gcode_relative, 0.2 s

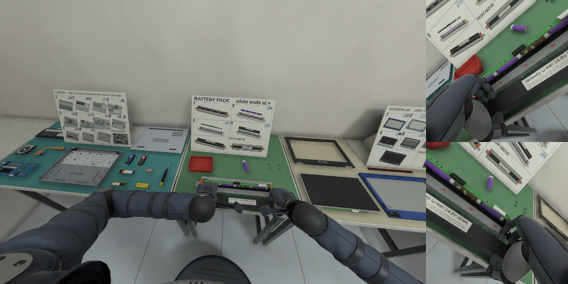R 384 -203 18, 0 0 -100, 100 2 0, 14, tips 17 27 107, 18 66 108, 6 45 63, -10 42 56, -22 41 51. L 379 44 18, 0 0 -100, -100 -3 0, 14, tips 17 -26 107, 17 -66 108, 6 -45 63, -10 -42 56, -22 -41 51. Base. Camera 130 10 612, 70 9 -71, 12 -99 0

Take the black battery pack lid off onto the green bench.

T1 G91 G1 X-0.3 Y0.0 Z-5.9 A0.0 B0.0 C0.0 S0.0
T1 M100 (thumb) -0.4 -3.4 1.3
T1 M100 (index) -1.1 3.0 2.1
T2 G91 G1 X-0.7 Y-0.2 Z-5.5 A0.0 B0.0 C0.0 S0.0
T2 M100 (thumb) -0.4 2.0 0.8
T2 M100 (index) -0.5 -2.4 1.6
